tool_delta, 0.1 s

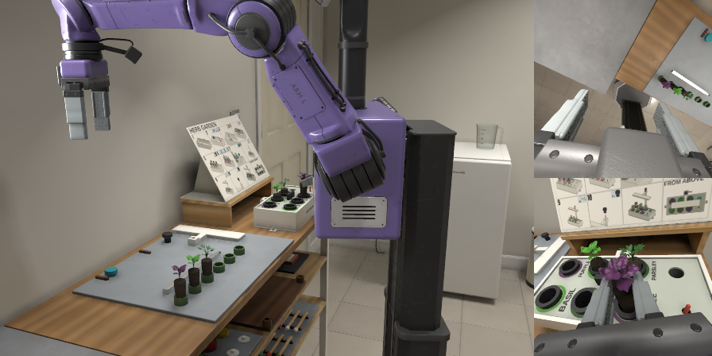R 140 482 1862, -91 40 11, 12 1 99, 28. L -326 129 911, 0 100 0, 7 0 100, 94. Base. Camera 613, 0 24 97, 100 1 0

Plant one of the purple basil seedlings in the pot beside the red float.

R476500510500500500495 L500500500 B500500500
